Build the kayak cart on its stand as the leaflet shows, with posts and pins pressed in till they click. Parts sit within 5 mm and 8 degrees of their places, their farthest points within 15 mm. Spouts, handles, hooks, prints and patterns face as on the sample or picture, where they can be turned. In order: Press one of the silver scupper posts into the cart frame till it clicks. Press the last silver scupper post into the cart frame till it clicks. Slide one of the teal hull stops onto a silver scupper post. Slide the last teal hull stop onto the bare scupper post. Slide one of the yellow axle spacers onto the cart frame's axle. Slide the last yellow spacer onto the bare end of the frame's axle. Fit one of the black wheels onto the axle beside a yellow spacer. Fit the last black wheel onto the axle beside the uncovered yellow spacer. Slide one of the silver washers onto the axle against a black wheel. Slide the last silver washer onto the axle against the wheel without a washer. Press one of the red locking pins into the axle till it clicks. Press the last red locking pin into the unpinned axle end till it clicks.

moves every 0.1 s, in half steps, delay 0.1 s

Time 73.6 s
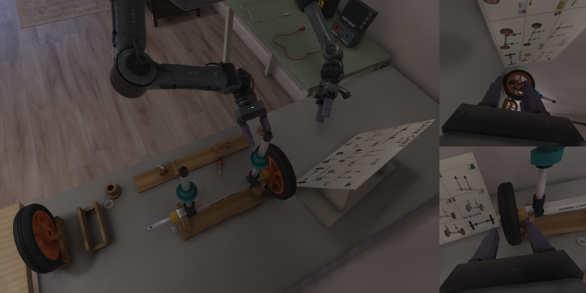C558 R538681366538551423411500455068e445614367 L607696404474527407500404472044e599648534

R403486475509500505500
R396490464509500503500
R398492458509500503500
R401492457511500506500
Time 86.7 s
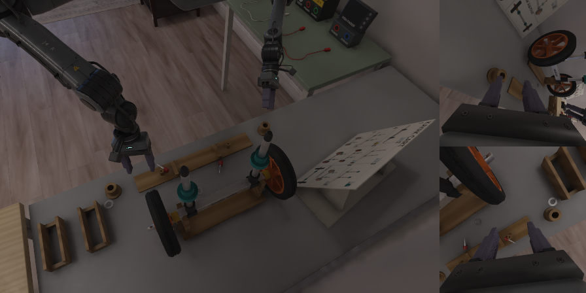C558 R444687341510596475401508494060e379589389 L553699418499558419446431452044e576654550

R482528536506514500500 L460502509509502486500
R490516522504508500500 L477500504505502491500
R494508511503506499500 L488500504502502494500
hold
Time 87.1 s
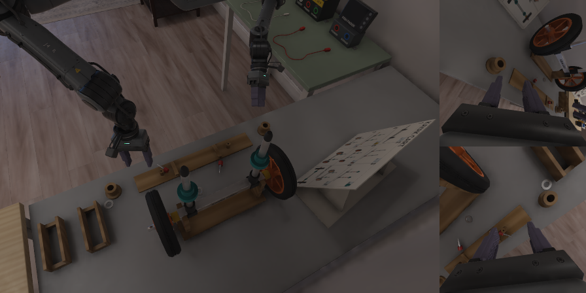C558 R441693348508597478400509504060e376590392 L546699420502562422439439449044e566658550

R500500500
L501500498
hold
B502497500
B506490499
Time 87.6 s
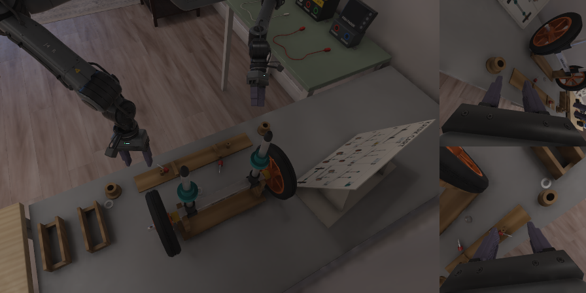C558 R441693348508597478401509505060e376590392 L545699420503562422439439449044e565658550

B512480498
B519469497
B525460496
B529454495
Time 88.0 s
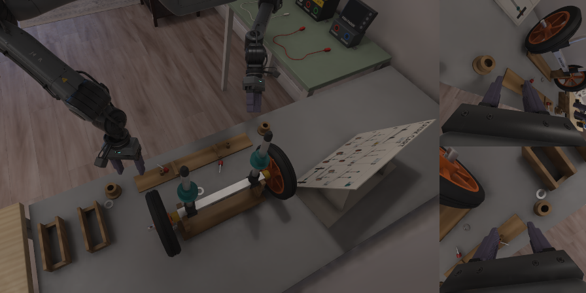C558 R433693335508597478401509506060e368590380 L538699406502562422438439450044e559658536

B532450494
B533447494
B533447494
B532450495
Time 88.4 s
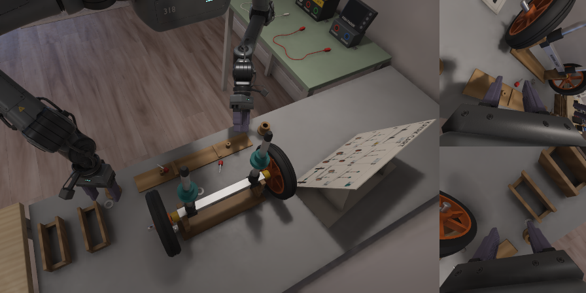C558 R417693312507597478401509508060e353590358 L523699381501562422438439451044e547658511

B529454495
B525461496
B519469497
B513478498
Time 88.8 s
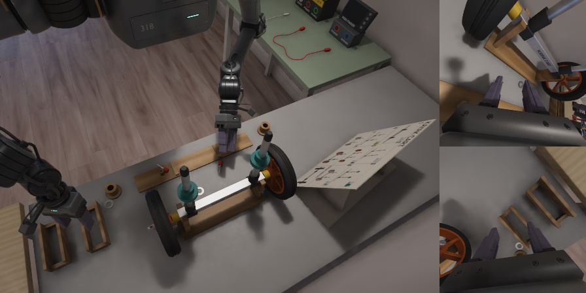C558 R404693294507597478401509509060e342590341 L512699362500562422437439452044e537658491

B507488499
hold
hold
hold
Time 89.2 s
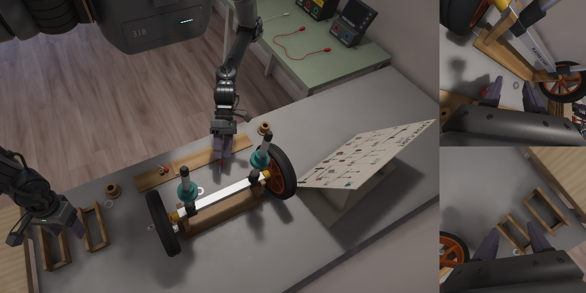C558 R403693291507597478401509509060e340590338 L510699359500562422437439452044e535658488

hold
hold
hold
hold
R503504509502506501479
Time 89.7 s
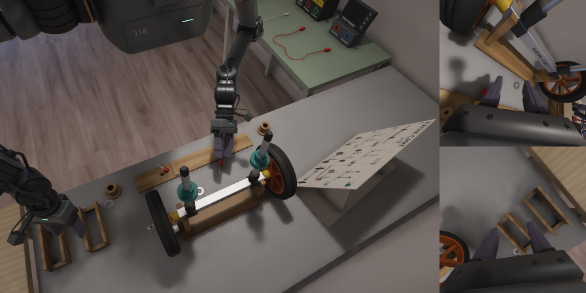C558 R403693292507597478401509509060e340590338 L510699359500562422437439452044e535658488

R505508523504514499500
R510512541509520499500
R516518555511526499500
R518520562510530501500
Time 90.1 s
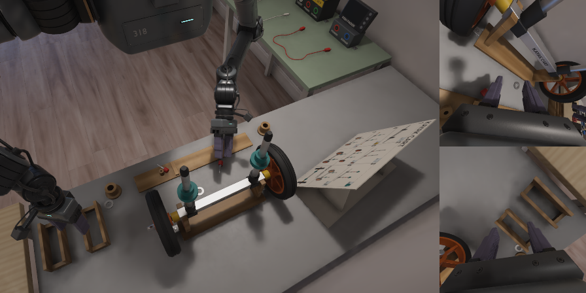C558 R404695298505598482403509521058e341591336 L510699359500562422437439452044e535658488

R519520565512532502500
R517522564512534502500
R518522562511534504500
R518522561510532503500
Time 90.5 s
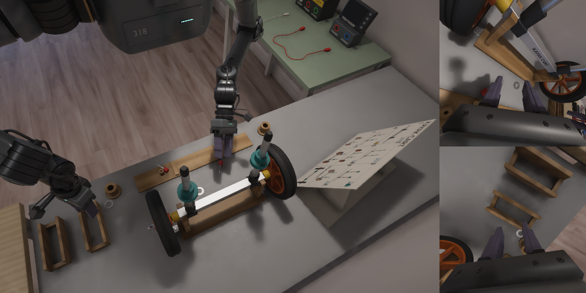C558 R408699310501599488410506542039e344593333 L510699359500562422437439452044e535658488

R516522555508528502500
R508530540508520502500
R505536525506514502500
R503530511
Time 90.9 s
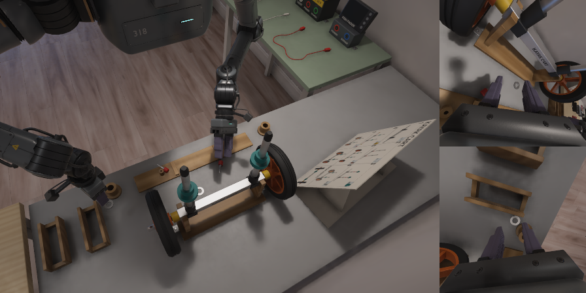C558 R411706323497600496421500561039e350598328 L510699359500562422437439452044e535658488

R501520503
R500510500
hold
hold
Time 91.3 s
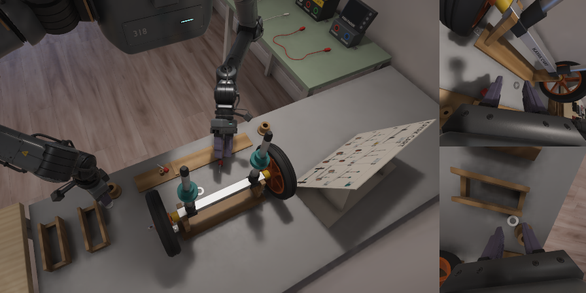C558 R411710324497600496422500563039e351599327 L510699359500562422437439452044e535658488

hold
hold
hold
R502500501
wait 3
R498508499500498500500
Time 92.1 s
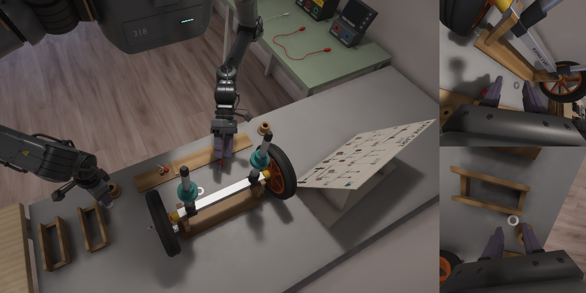C558 R412710324497600496422500563039e352599327 L510699359500562422437439452044e535658488

R497518497500496500500e506498494
R497524497500496500500e508504494
R499526497e508510496
R500530500
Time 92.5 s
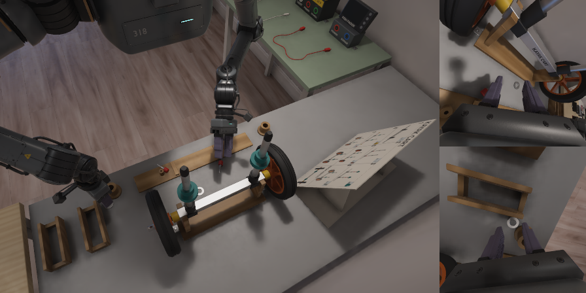C558 R411714323497600496421500561039e353601326 L510699359500562422437439452044e535658488

R500530500
R498528499
R498526499
R498522499
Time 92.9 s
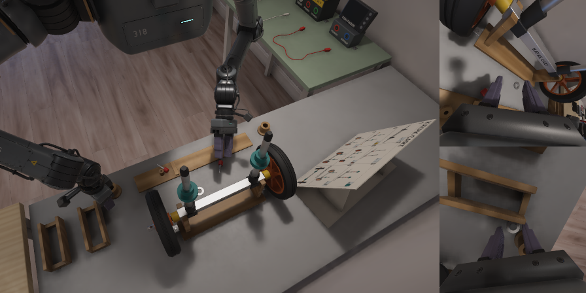C558 R411720323497600496421500561039e355603325 L510699359500562422437439452044e535658488

R501518498
R500514500
R500512500
hold
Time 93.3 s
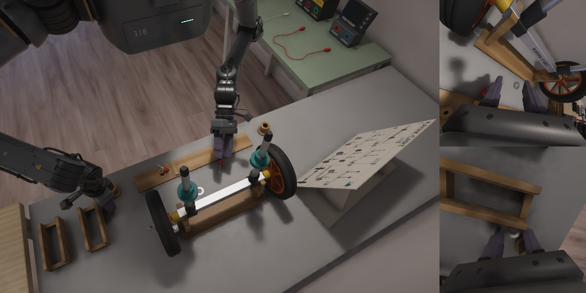C558 R411724323497600496421500561039e356605325 L510699359500562422437439452044e535658488

R500502500
R500500500500500500461
hold
hold
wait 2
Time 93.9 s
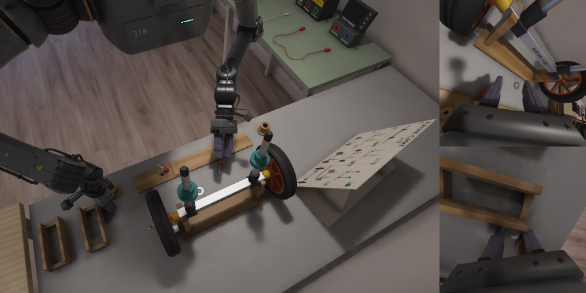C558 R411724323497600496421500561039e356605325 L510699359500562422437439452044e535658488

hold
hold
hold
R500482500 L491500495502502494506
R500462500 L478500489504506489500
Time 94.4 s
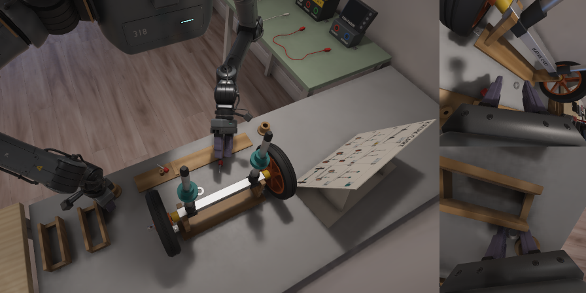C558 R411723323497600496421500561030e356605325 L510699359500563422435441452044e534659488

R497450497 L460498481506510481500
R501448498501500498500 L449498475508512475500
R506450494502498492500 L447502475509514471500
R514458490507494485500 L452508478512514470500
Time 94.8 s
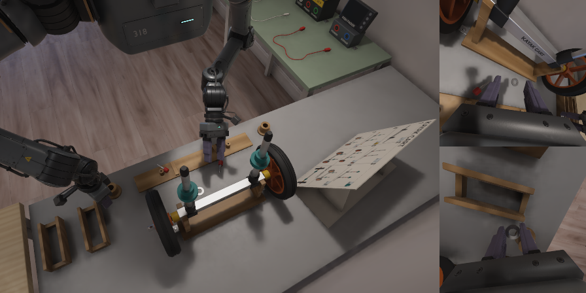C558 R411713323498600496420501560030e352601327 L501699355504566425424453455050e526663482

R522470484511490478500 L459512483512516470500e472522438
R528482479513488473500 L465516485511518472500e532520414
R531490476512488470500 L473516487512516475500e585514378
R531494476510490470500 L478516489512514475500e601500350
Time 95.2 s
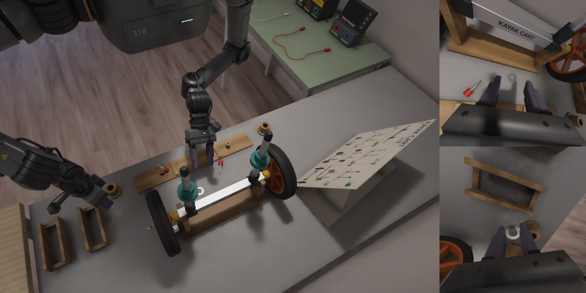C558 R417707318518598506417512554030e346596332 L491702351510571431410477463050e528669459

R526494477510490470500 L482520490512514476500e584484342
R526494479510488468500 L484524491514514477500e559474349
R528492478510488468500 L490526486512512481500e534472387
R529492476510490468500 L494528479509508486500e519480435
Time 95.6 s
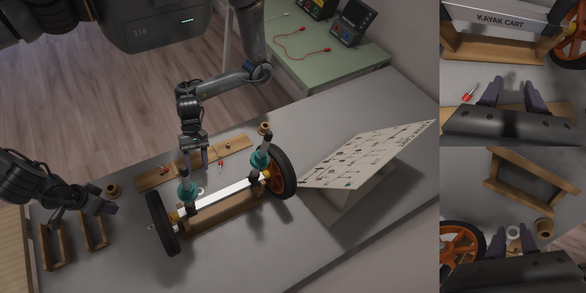C558 R423706313540590516417528548030e345596333 L488707348516574435404496472050e542664429

R531492476509490465500 L499526483504504493500e513488473
R530492478509490465500 L500518487503502499500e513494492
R528492478507490466500 L501510492e509498499
R529490476507490466500 Le504500501
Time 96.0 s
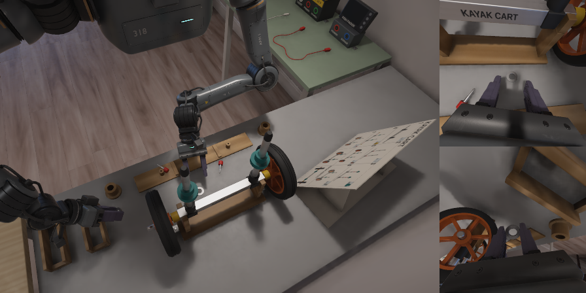C558 R429704309558578525422543545030e347598331 L488711345517575437404500474050e543663425

R527490475507492465500
R527490475507492465500
R526490477507492465500
R529488476505494464500
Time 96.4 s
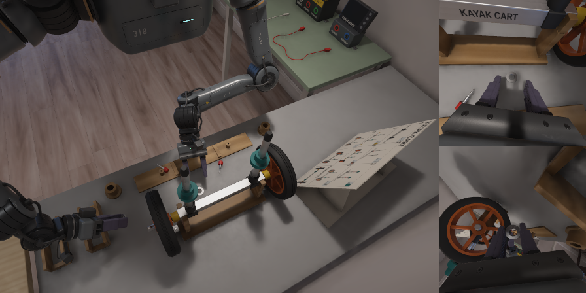C558 R436702302576556534435563542030e353604327 L488711345517575437404500474050e544662425

R527488475505494464500
R525488474505494466500
R527488475505496466500
R527488475503496463500
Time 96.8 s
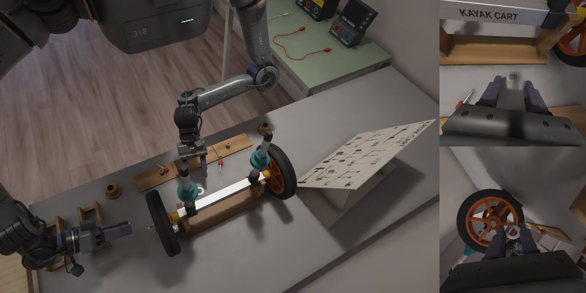C558 R442699297586532539452577542030e361614325 L488711345517575437404500474050e544662425

R526488477503498463500
R530488480505498466500
R531492489505498472500
R533494496503500478500
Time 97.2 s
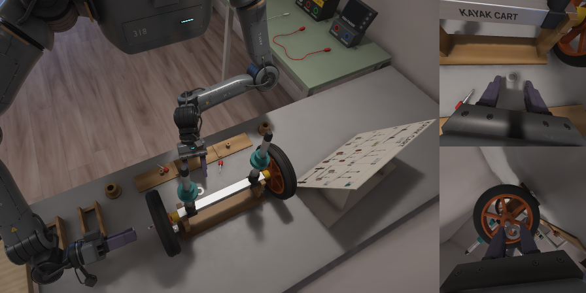C558 R448697293590509542471585544030e370626325 L488711345517576437404500474050e544663425

R529496501500500485500
R522498503
R514498502501500498500
hold
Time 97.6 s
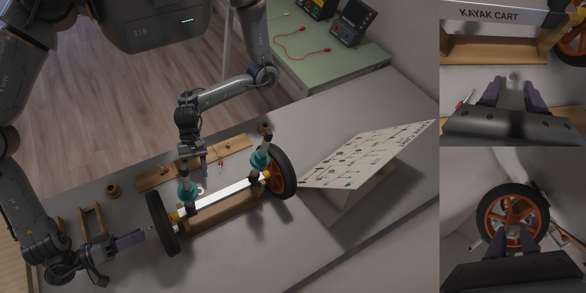C558 R453696293591502542477587544030e374630326 L488711345517575437404500474050e544663425

R501500503
hold
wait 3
L501500503
hold
